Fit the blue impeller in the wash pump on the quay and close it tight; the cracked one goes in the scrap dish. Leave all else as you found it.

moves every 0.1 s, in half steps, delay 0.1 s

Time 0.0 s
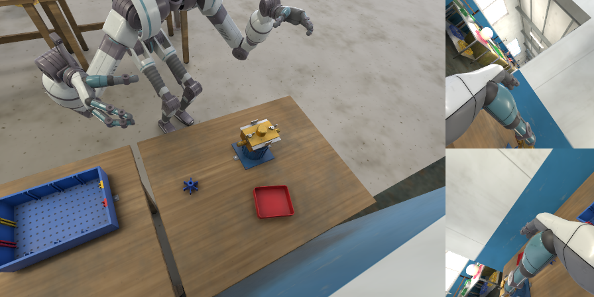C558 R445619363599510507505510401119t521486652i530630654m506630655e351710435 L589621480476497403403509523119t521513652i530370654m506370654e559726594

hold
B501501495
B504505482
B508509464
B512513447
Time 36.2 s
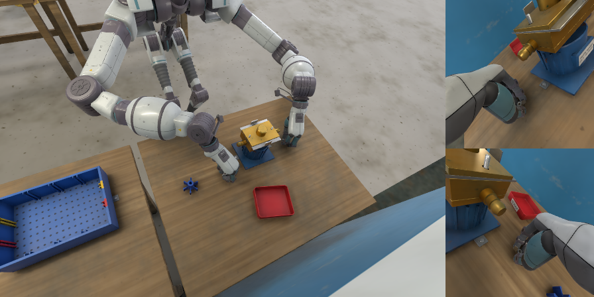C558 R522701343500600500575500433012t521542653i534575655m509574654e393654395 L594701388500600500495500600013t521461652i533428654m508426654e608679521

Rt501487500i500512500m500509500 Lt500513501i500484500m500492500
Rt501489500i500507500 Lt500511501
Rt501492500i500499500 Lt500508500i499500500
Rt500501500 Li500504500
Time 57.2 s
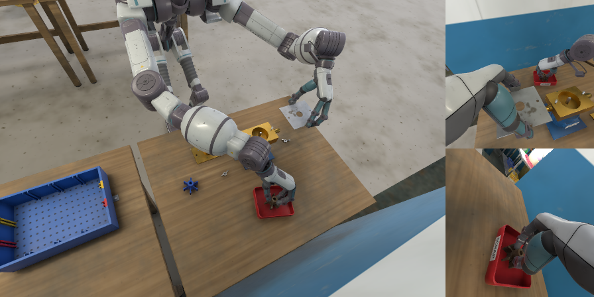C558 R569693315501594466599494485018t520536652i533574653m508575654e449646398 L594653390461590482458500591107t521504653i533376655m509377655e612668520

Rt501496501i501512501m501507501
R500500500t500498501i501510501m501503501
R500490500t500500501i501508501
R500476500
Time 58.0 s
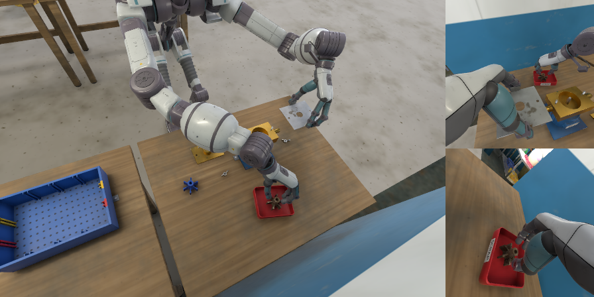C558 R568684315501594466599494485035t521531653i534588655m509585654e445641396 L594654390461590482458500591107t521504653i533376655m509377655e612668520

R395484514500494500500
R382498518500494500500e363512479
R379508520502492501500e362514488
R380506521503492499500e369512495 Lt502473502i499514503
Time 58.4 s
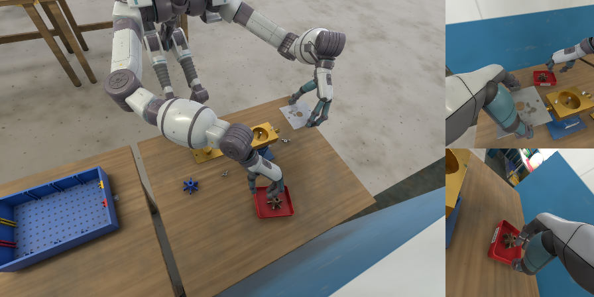C558 R547681319502593464599494489033t521531653i534585655m509585654e418643392 L594654390461590482458500591107t521504653i533376656m509377655e612668520

R380506521503492499500
R379506520502492501500 Lt502474502m500514500
R379508520503492502500
R379508520503492502500e383506521 Lt502471502i499515503m500515500
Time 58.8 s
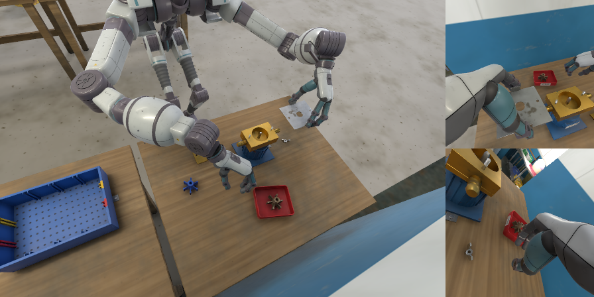C558 R523682323504593465600494494033t521531653i534585655m509585654e393646393 L594654390461590482458500591107t521505653i533376656m509378655e612668520

R380506521503494499500e385502525
R381506520503494499500e388504531
R392506517502494501500e405504531
R408506516502494501500e421500529
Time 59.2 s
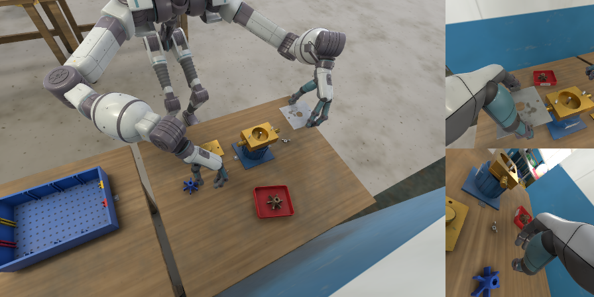C558 R502683326505594465600494498033t521531653i534585655m509585654e376646397 L594654390461590482458500591107t521505653i533376656m509378655e612668520

R436504513
R460502507502496501500
R481502504
hold
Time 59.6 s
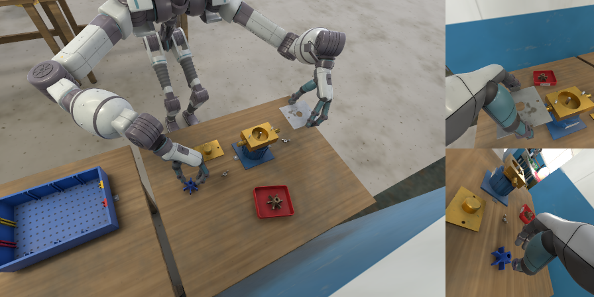C558 R487684329506594466600494502033t521531653i534585655m509585654e363646402 L594653390461590482458500591107t521505653i533376656m509378655e612668520

hold
hold
R502510501i500499500
R502524501t500501500m500499500
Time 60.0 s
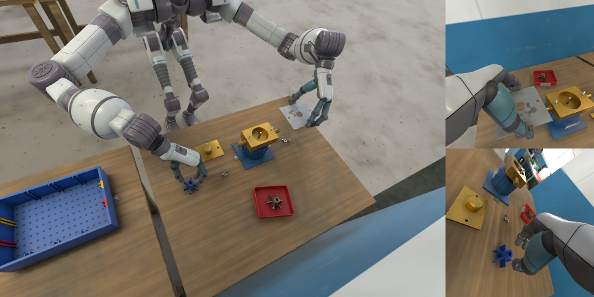C558 R487684329506594466600494502033t521531653i534585655m509585654e363647402 L594654390461590482458500591107t521505653i533376656m509378655e612668520

R501538503
R501540503
R501538503
R500528500
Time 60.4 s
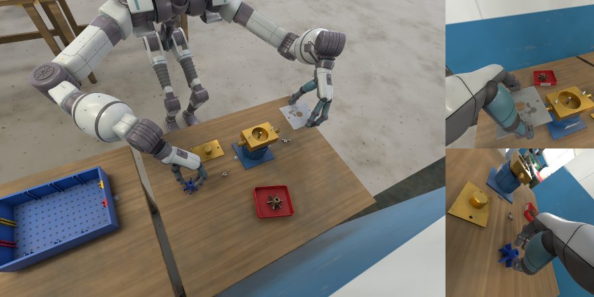C558 R487692330506594466600494502032t521532653i534584655m509584654e363650403 L594654390461590482458500591107t521505653i533376656m509378655e612668520

R500516500
hold
hold
Rt500503500i500496500m500497500
Rt500505500i500495500m500495500
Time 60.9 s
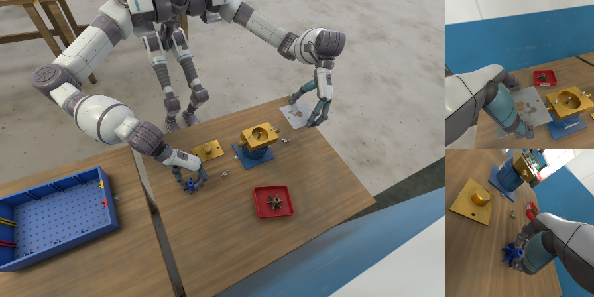C558 R488694330506594466600494502030t522532653i533583655m509583654e363651403 L594654390461590482458500591107t521505653i533376656m509378655e612668520

Rt500505500i500494500m500495500
R498504499t500505500i500494500m500495500
Rt500499500i500494500m500495500
Rt500499500i500493500m500495500
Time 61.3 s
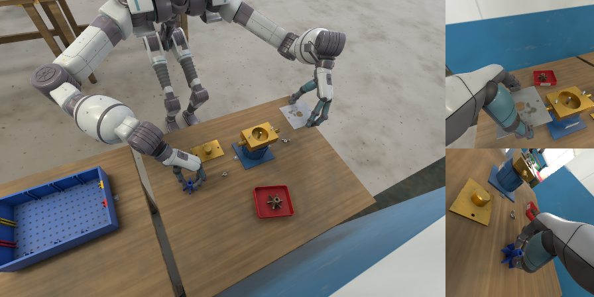C558 R488694330506594466600494502020t522537654i533577655m509577655e363651403 L594653390461590482458500591107t521505653i533376656m509378655e612668520

Ri500493500m500495500
Ri500494500m500495500
Ri500498500m500495500
Rt500507499i500498499m500499499
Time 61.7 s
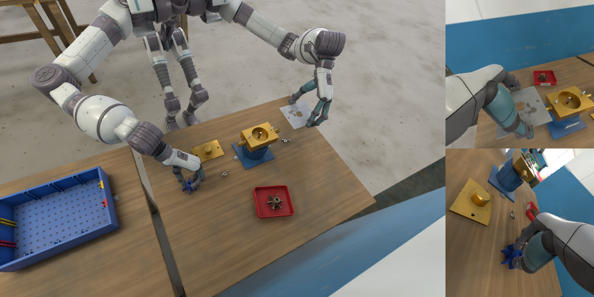C558 R488694330506594466600494502016t521534654i533569655m509571655e363651403 L594654390461590482458500591107t521505653i533376656m509378655e612668520

Rt501515496i499495497m500496497
Rt502523494i499491497m499493496
Rt503523493i498490496m499491496
Rm499490496
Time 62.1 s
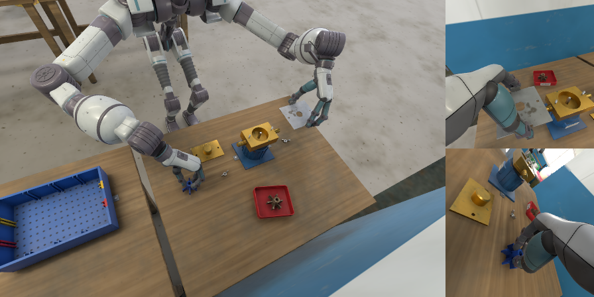C558 R487694329506594466600494502012t521538653i534569654m509572654e363651403 L594654390461590482458500591107t521505653i533376656m509378655e612668520

Ri498490496
hold
hold
R500492500
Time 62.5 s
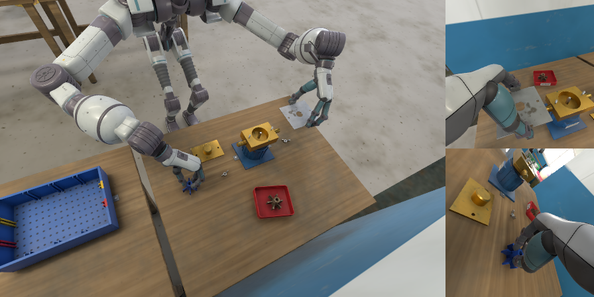C558 R487694329506594466600494502011t521538653i534568654m509572654e363651403 L594653390461590482458500591107t521505653i533376656m509378655e612668520

R500478500
R500458500t502518495i498492498e499480497
R499440502500502500500t502515496i498493498m500492497e501472496 Lt501470502
R499416502e504466493
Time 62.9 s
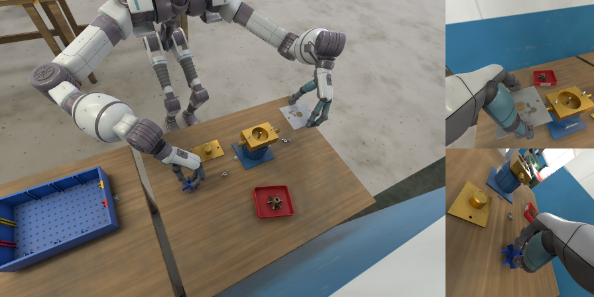C558 R487687329506594466600494502012t521538653i534568655m509572655e363647403 L594654390461590482458500591107t521505653i533376656m509378655e612668520

R501400503500504500500e507464493
R502390501t502516495m499491496e511456491
R505388503501504498500t502515496m499492496
R518390512501504498500
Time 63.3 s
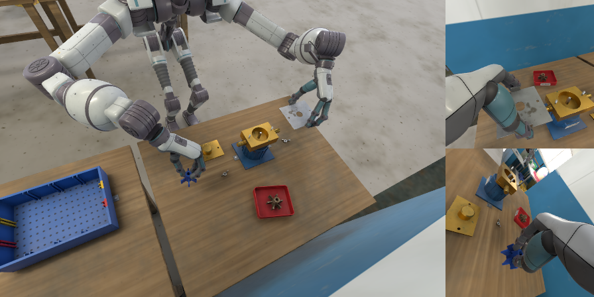C558 R488666330505594466600494499012t521538653i533568655m509572655e364639401 L594654390461590482458500591107t521505653i533376656m509378655e612668520

R535400523500504500500
R560428540499504502500e543464483
R580454553500504500500e551472481
R592480561500504500500e553482482
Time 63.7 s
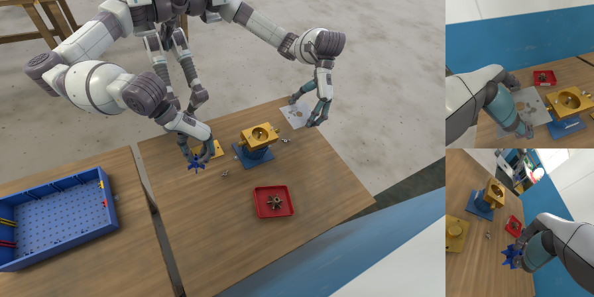C558 R499650337504594466600494496012t521538653i533568655m509572654e372633398 L594653390461591482458500591107t521505653i533376656m509378655e612668520

R593496562500504500500e561490480
R596502561500504500500e562492483
R595502563e566492484
R595500563498502499500e570492484
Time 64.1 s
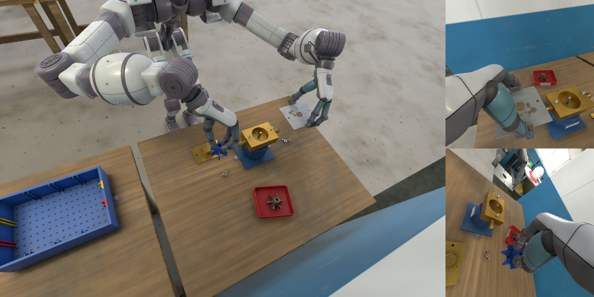C558 R516650348503594466600494494012t521538653i533568655m509572654e382631395 L594654390461591482458500591107t521505653i533376656m509378655e612668520

R594502565500504500500e574494487
R597502564e577492489
R595502563498502499500e580490491
R588506559498502499500e574494494
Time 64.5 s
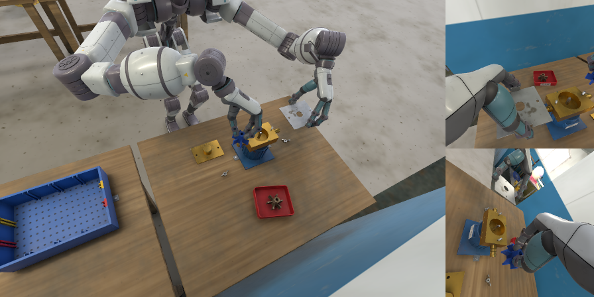C558 R535650361502594466600495492012t521538653i533568655m509572654e397629392 L594653390461591482458500591107t521505653i533376656m509378655e612667520

R578504552e574494497
R563508542501502498500e556498499
R550514533
R535514523
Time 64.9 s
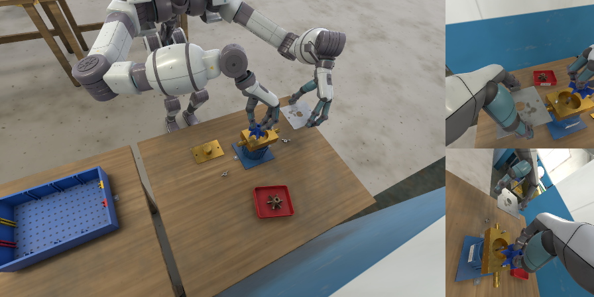C558 R551652371502594466599494490012t521538653i533568655m509572654e414628391 L594654390461591482458500591107t521505653i533376656m509378655e612668520

R523510515
R511506509
hold
hold
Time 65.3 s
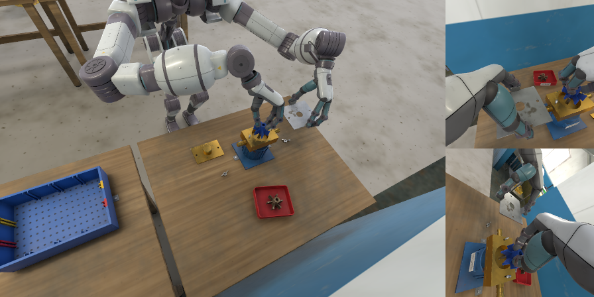C558 R554654374502594466599494490012t521538653i533568655m509572654e416629391 L594654390461590482458500591107t521505653i533376656m509378655e612668520

hold
R502502501503510499500
R506504502504518501500
R508510503503516499500
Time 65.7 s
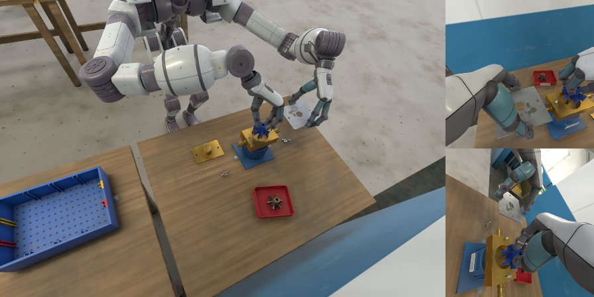C558 R555654374500595468599494484012t521538653i533568655m509572654e418629391 L594654390461591482458500591107t521505653i533376656m509378655e612668520

R506516502503510499500
R502522501
R499524502500502500500
R499522502
